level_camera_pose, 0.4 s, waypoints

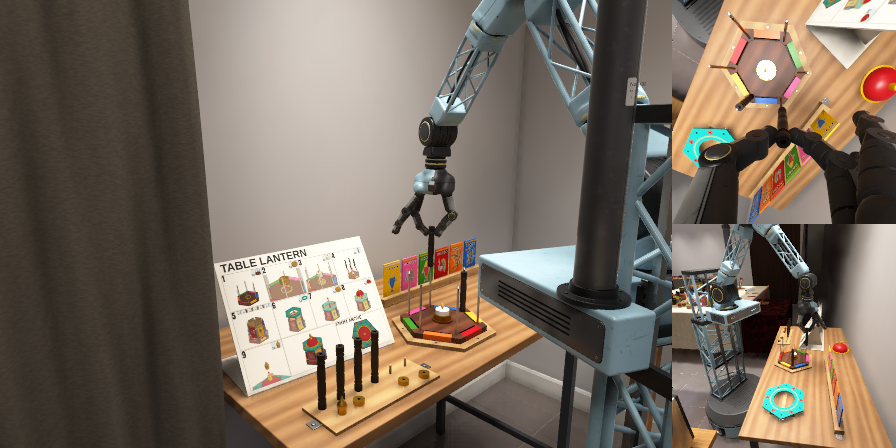R 271 309 1333, -4 100 1, -94 -4 33, 11, tips 0 -19 175, 30 98 176, 0 15 178, -30 106 172. Base. Camera 1377, 0 21 98, 100 2 0
R568577583496600501406496533011t500500500i500500500m500500500r500500500 B500500500

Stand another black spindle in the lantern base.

R568579583496600501406496533000t500513495m500481492r500502499
